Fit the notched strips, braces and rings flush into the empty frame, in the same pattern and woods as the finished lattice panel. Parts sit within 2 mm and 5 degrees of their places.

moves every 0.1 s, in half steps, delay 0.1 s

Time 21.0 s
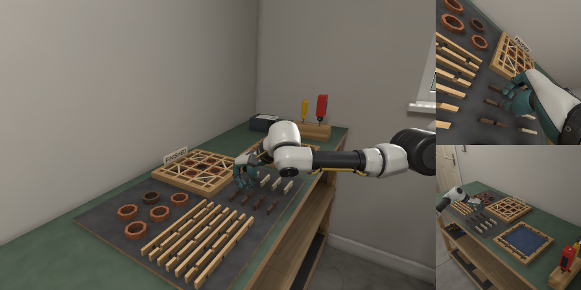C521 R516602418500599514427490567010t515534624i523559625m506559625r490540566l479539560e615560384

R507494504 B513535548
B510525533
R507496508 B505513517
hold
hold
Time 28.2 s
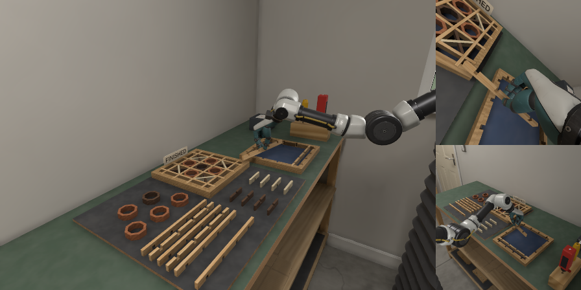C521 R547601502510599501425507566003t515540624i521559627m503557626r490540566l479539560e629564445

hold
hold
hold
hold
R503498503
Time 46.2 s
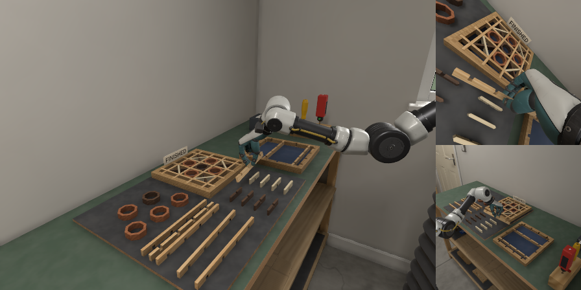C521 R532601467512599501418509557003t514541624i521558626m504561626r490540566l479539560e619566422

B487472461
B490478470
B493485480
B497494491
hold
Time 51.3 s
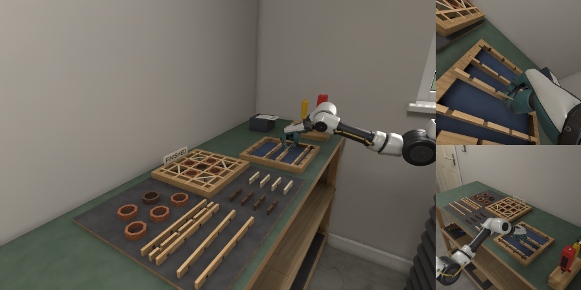C521 R576608512492598516424484563003t514541624i521558626m504561626r490540566l479539560e663582446

R504508499
R502508499
R502506499
R502504499
hold
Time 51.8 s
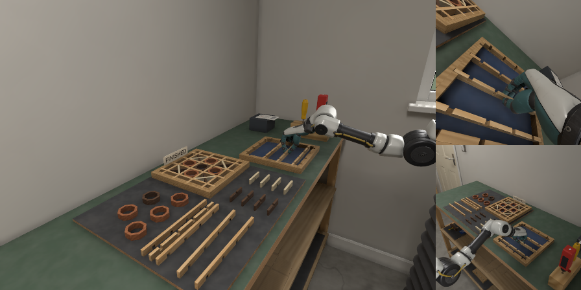C521 R576611512491598516424483563003t514541624i521558626m504561626r490540566l479539560e664583446

hold
hold
Rt500501500i500495499m500498499
Rt499500500i500499500m500499500
Rt500498500i500502500m500502500
R501498498i499503500m500503500
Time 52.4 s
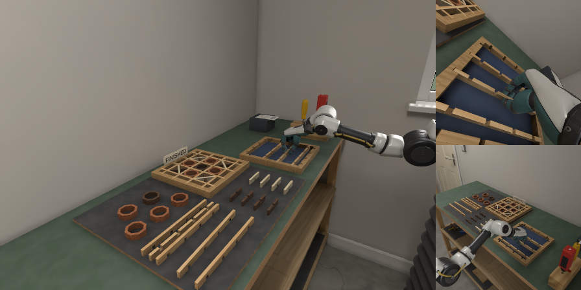C521 R576611513491598516424483563005t514539624i522558627m504561626r490540566l479539560e664583446

hold
Rt500499500m500501500
Rt500497500i501500500m501497500
R499492496t501497500i502499499m502496499
R501488498t501497500
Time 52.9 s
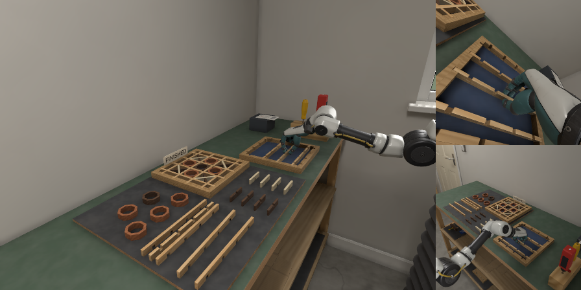C521 R576611513491598516424483563009t514537624i521561627m504563626r490540566l479539560e664583446

R501484498
R499474496
R491462490500502500500
R472456475499510498500i501500500
R452460458499520496500i501499500m501500500
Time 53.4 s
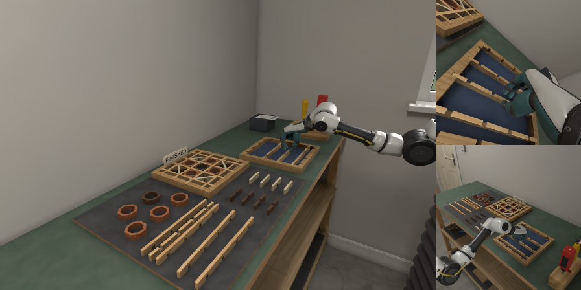C521 R575607512491598516425483564010t515534624i523560626m506560625r490540566l479539560e663582446

R431474444498528494500
R418488435498532492500
R417494433498532492500
R425496437498530494500
R439496451499524496500
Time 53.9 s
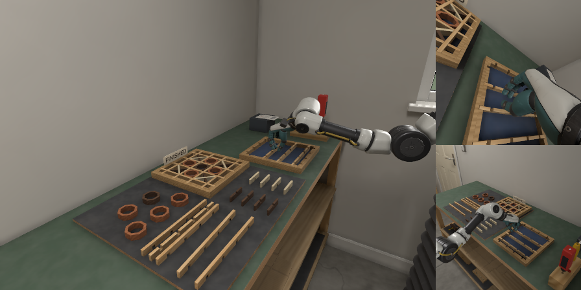C521 R558602498500599515441488580010t515534624i524559626m507560625r490540566l479539560e642572434

R455496463499518498500
R477494480
R493496490
hold
hold
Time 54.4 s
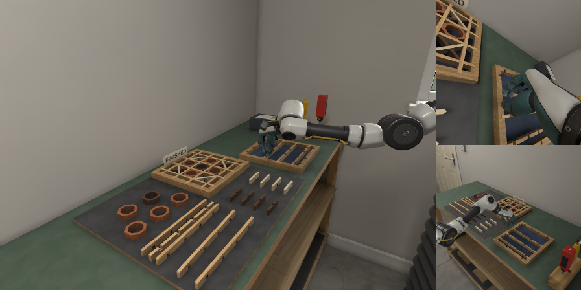C521 R548601490504599514453490587010t515534624i524559626m507560625r490540566l479539560e632562430

hold
hold
B501501503
B506505514
B512511529
B518516543
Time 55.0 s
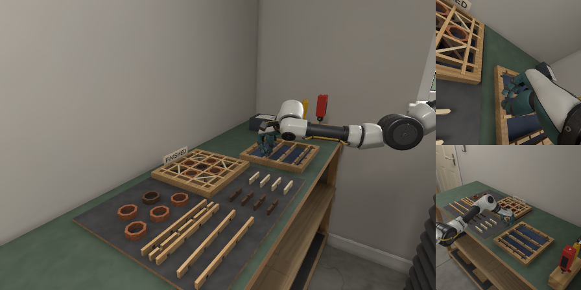C521 R546601487503599514451490586010t515534624i524559626m507560625r490540566l479539560e630562429

R492500494499500498500 B522521554
B525524562
B528527568
B529528571
B527527569
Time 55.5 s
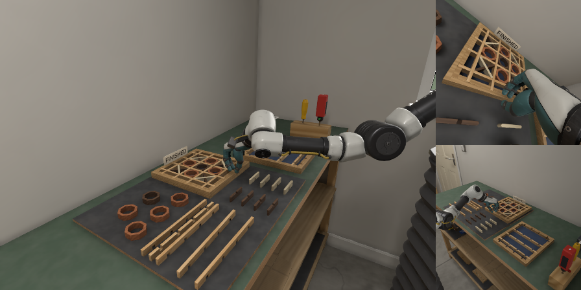C521 R509602448501599514433491574010t515534624i524559626m507560625r490540566l479539560e604562409

B525525565
B522521556
R507494502 B519517546
B513512533
B507507519
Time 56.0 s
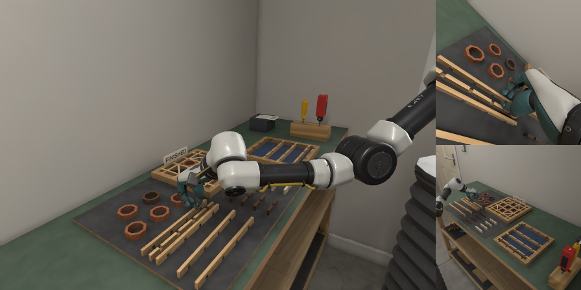C521 R480602398498599514418490557010t515534624i524559626m507560625r490540566l479539560e582563383

hold
hold
hold
hold
hold
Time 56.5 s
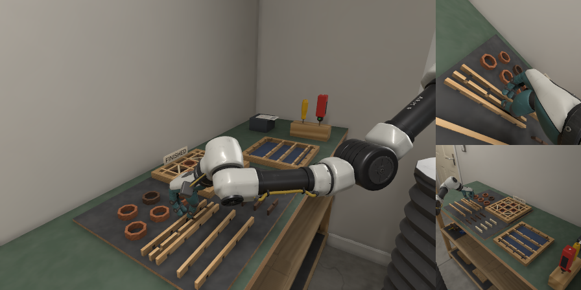C521 R478601392497599513417490554010t515534624i524559626m507560625r490540566l479539560e580563379

hold
hold
hold
hold
R507500496499500504500
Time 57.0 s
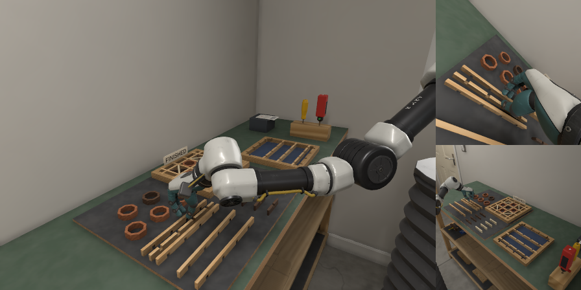C521 R478602391498599514416490554010t515534624i524559626m507560625r490540566l479539560e579562379

R514506492498500509500
R521512487498498515500
R524514484497498518500
R523512487498498515500
R518508490499498511500
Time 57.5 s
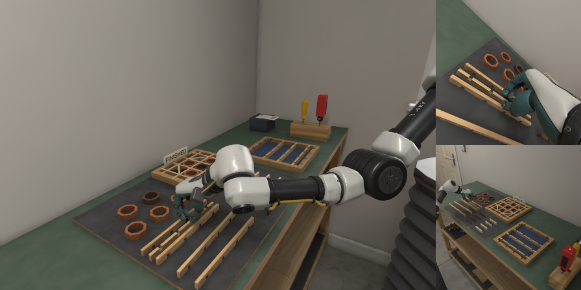C521 R481604389488599512417484554010t515534624i524559626m507560625r490540566l479539560e587569378

R509504495500500506500
R503500497
hold
hold
R503502497
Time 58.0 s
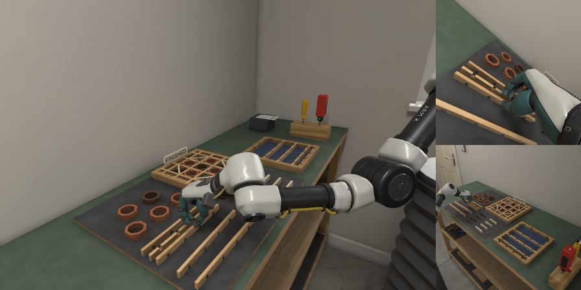C521 R483606388483598511418480554010t515534624i524559626m507560625r490540566l479539560e590573377

R503510497
R501514498
R500510500
R502504499
hold
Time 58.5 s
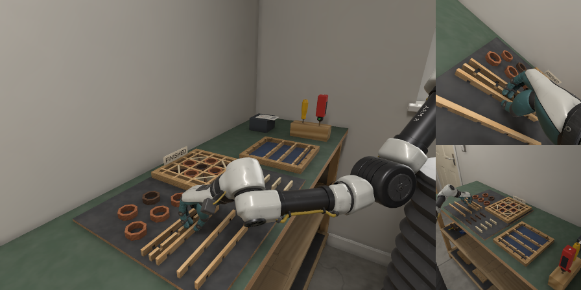C521 R482609388483598511418480554010t515534624i524559626m507560625r490540566l479539560e591573377

hold
hold
Rt501507500i498498500m499499500
hold
Rm499499500
Ri499499500m499499500
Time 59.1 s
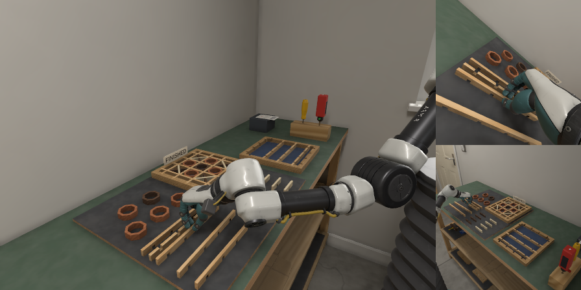C521 R483609388483598511418480554004t515540624i522558626m506559625r490540566l479539560e591573378

Rt500503499i498497499
Ri498496499m499500500
Rt499501499m499500500
Ri500497499
Rt499500499i501499499
Ri502501500
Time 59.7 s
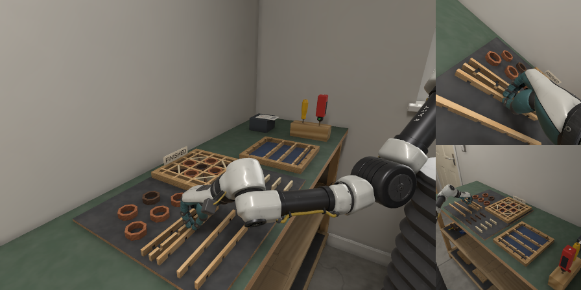C521 R483609388483598511418480554001t515540624i520556625m504558625r490540566l479539560e591573377

hold
Rt500501501i500501501
Rt500502501
R501494498t501492501i502502500m502501500
R501490498t501491500i503502499
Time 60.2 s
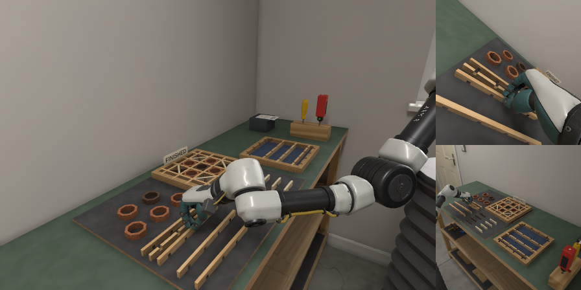C521 R483609388483598511418480554002t514541624i521558626m504559625r490540566l479539560e591573377

R499484496t501491500
R495478489498500499500t500498500m501500500
R486480475497498497500
R473486460496498495500t500502500
R463492446496498493500
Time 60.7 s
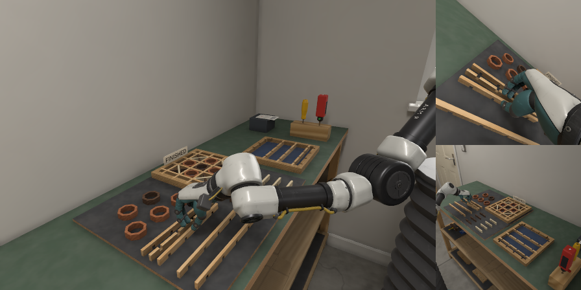C521 R480606385485598509417482553011t515533624i524560625m506559625r490540566l479539560e589571376

R456494438496500493500
R459496441496500493500
R470494455496498495500
R479494465497498497500
R482496470497500497500
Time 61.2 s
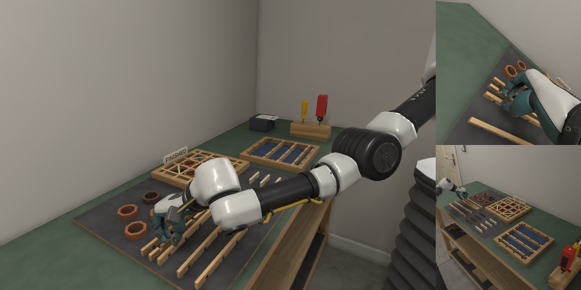C521 R471605371491599506416489553010t515534624i524560625m506559625r490540566l479539560e575553372

R486496475497500497500
R496496487
hold
hold
hold
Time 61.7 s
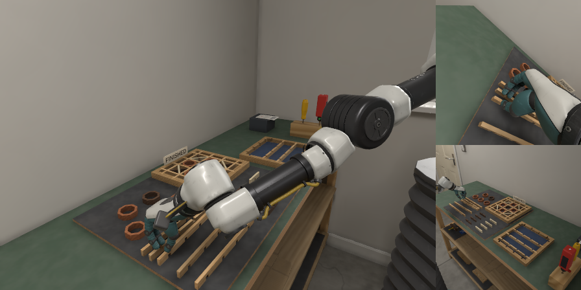C521 R468605367493600504416491553010t515534624i524560625m506559625r490540566l479539560e567536371

R504502499499498504500e517546501
R509504502498498509500
R516508504499500511500
R514504504499500511500
R509502502498500509500
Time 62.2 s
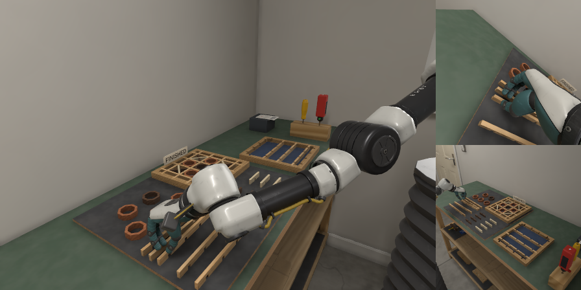C521 R469607368487599503416487553010t515534624i524560625m506559625r490540566l479539560e573549371

hold
hold
hold
R502500499
R502506499
R502510499
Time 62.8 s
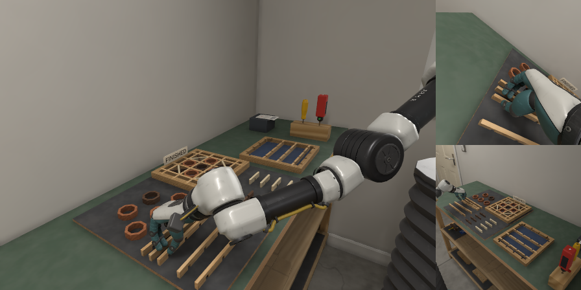C521 R469608368484599502416485553010t515534624i524560625m506559625r490540566l479539560e576554372

R503510497502500499500
R503508497
R501506498
R502502499
hold
